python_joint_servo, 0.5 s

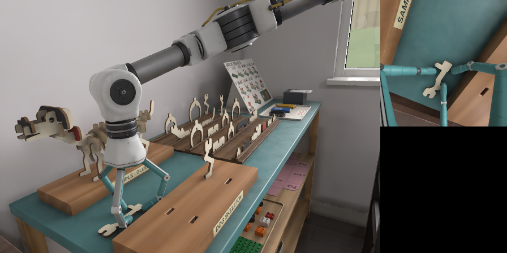R joints 69 11 -90 46 -101 72 67, 632 -8 -16, 0 2 -100, -86 51 1, 38, tips 0 -26 167, 22 13 168, -22 13 167. Torso joints 455. Base. Camera 471 459 342, 6 -95 -29, -100 -4 -5
arm.servo_j([1.211, 0.185, -1.576, 0.795, -1.771, 1.264, 1.178])
arm.gripper.move(0.038)
arm.move_thumb(0.000, -0.026, 0.167)
arm.move_index(0.022, 0.013, 0.168)
arm.move_middle(-0.022, 0.013, 0.167)
torso.move(0.455)
base.move(0.000, 0.000, 0.000)

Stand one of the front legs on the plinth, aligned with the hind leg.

arm.servo_j([1.204, 0.179, -1.577, 0.781, -1.773, 1.254, 1.172])
arm.gripper.move(0.036)
arm.move_thumb(0.000, -0.023, 0.168)
arm.move_index(0.020, 0.012, 0.168)
arm.move_middle(-0.020, 0.011, 0.167)
